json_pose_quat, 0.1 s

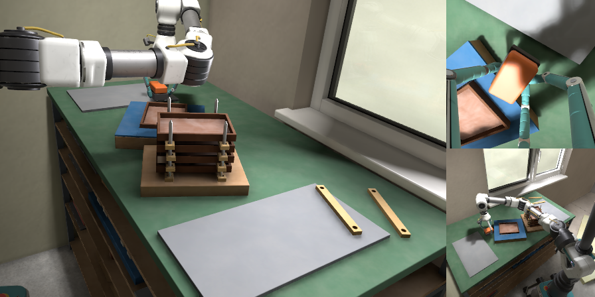R 547 -497 858, -8 4 -100, 36 -93 -7, 35, tips 0 -44 198, 6 13 194, -3 13 193. Base. Camera -738 -484 1290, 88 -17 -44, -15 -99 8
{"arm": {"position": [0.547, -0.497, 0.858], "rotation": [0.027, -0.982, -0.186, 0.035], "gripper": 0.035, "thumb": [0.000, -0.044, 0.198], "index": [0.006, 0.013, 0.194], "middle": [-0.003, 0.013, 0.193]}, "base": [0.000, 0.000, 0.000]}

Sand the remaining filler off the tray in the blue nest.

{"arm": {"position": [0.533, -0.487, 0.871], "rotation": [0.023, -0.975, -0.216, 0.033], "gripper": 0.020, "thumb": [-0.001, -0.007, 0.190], "index": [-0.003, -0.008, 0.187], "middle": [0.004, -0.012, 0.185]}}
